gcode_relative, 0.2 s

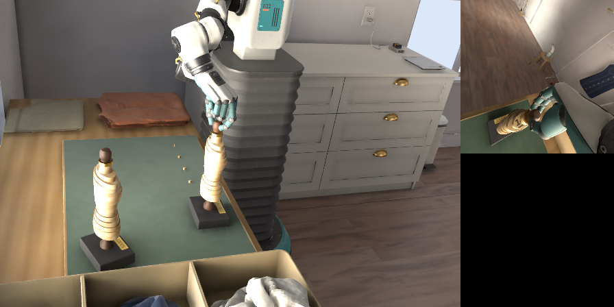R 589 -330 306, -1 0 -100, 76 65 -1, 18, tips 14 26 124, 24 58 125, 5 60 125, -10 40 63, -21 39 57. Base. Camera 1642 -700 822, -82 32 -47, 30 95 11

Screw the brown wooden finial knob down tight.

G91 G1 X0.6 Y-0.3 Z0.0 A0.0 B0.1 C-16.7 S3.0
M100 (thumb) 0.2 0.1 -0.2
M100 (middle) 0.4 1.1 1.0
M100 (ring) 0.0 0.0 -1.4
M100 (little) 0.7 1.1 -1.6
